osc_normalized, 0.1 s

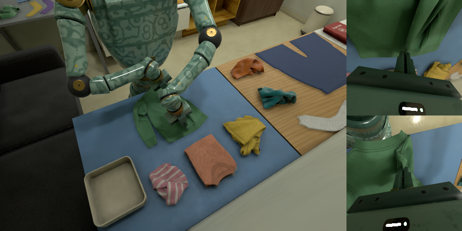R 255 47 46, -2 44 -90, -4 90 44, 3. L 495 22 48, 16 31 -94, -5 95 30, 4. Base. Camera 843 -227 746, -49 26 -83, 45 89 2

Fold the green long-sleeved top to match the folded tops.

[-0.001, -0.019, -0.033, 0.032, 0.012, -0.015, 1.00, -0.003, -0.019, -0.036, 0.000, 0.000, 0.000, 1.00, 0.000, 0.000, 0.000]
